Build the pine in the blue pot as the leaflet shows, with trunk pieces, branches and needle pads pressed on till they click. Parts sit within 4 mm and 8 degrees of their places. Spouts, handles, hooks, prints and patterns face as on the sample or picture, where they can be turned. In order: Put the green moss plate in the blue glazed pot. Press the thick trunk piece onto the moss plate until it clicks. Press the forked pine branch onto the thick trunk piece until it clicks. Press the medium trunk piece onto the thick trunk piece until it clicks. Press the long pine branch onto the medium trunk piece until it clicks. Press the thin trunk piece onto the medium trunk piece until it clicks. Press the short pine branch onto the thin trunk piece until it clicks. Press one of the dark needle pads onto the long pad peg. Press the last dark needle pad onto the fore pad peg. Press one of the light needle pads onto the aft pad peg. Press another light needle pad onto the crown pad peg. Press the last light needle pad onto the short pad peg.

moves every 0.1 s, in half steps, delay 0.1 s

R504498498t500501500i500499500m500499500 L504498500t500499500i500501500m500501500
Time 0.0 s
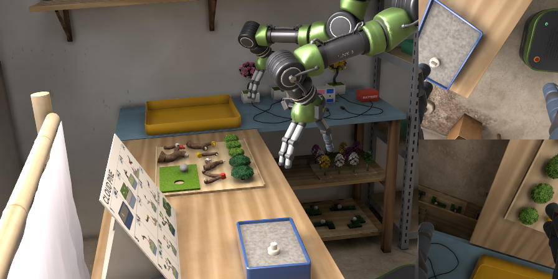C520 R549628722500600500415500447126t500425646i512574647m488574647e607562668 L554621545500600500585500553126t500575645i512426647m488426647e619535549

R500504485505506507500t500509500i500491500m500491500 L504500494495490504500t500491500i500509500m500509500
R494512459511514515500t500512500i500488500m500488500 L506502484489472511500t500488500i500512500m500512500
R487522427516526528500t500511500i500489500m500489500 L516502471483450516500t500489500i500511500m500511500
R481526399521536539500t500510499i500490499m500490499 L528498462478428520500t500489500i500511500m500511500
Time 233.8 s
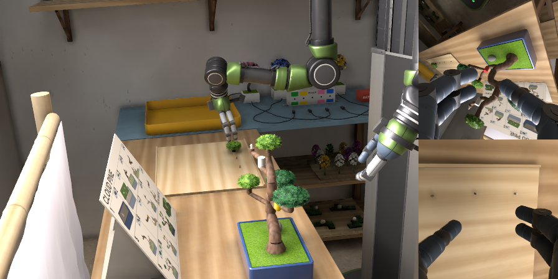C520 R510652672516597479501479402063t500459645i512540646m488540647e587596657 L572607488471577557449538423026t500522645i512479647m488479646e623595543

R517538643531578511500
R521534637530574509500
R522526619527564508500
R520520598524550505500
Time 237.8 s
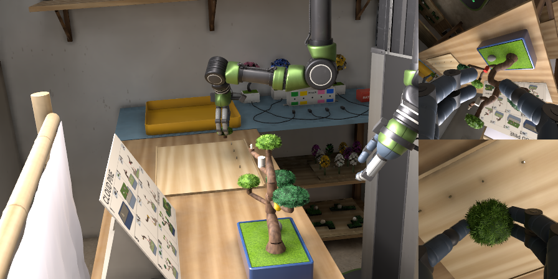C520 R504649684501600493488493401043t500471644i512530646m488531647e587596657 L572607488471577557449538423026t500522645i512479647m488479646e623595543

R470446361487414501500
R478446360489414500500
R484444359490414502500
R492444358493416503500
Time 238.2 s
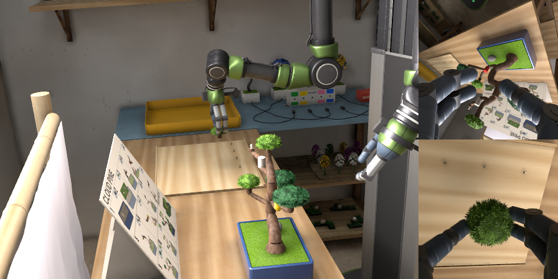C520 R499639657506599489543487411043t500471644i512530646m488531647e588596659 L572607488471577557449538423026t500522645i512479647m488479646e623595543

R500444357494418502500
R509444357494418502500
R514444357495420504500
R519442360495422504500
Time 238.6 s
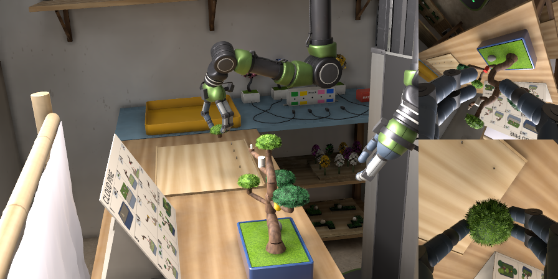C520 R501630632510599491580487441043t500471644i512530646m488531647e586596660 L572607488471577557449538423026t500522645i512479647m488479646e623595543

R523442360498424505500
R528442360498426505500
R532440359498428505500
R535440362499432507500
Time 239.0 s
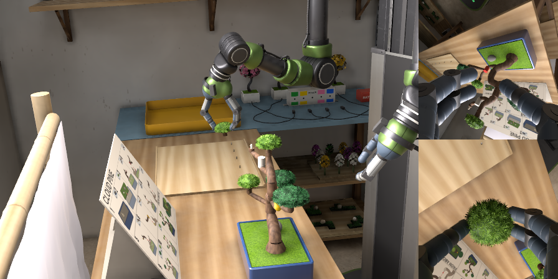C520 R505621611509599495596490475043t500471644i512530646m488531647e581596658 L572607488471577557449538423026t500522645i512479647m488479646e623595543

R537438361499434507500
R540438364499436507500i500473491m500472491
R543438365499436507500
R543438369497440508500
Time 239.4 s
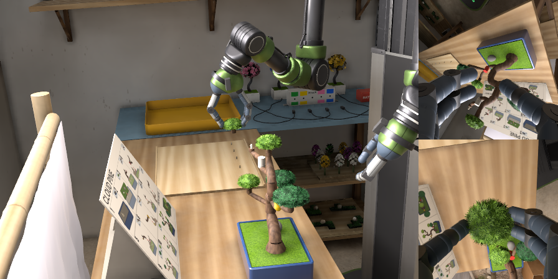C520 R512609585506600499598495519042t500471644i512530646m488531647e574596649 L572607488471577557449538423026t500522645i512479647m488479646e623595543

R542440374498444510500
R537446391497452508500
R531456413499462507500
R519472448497476503500
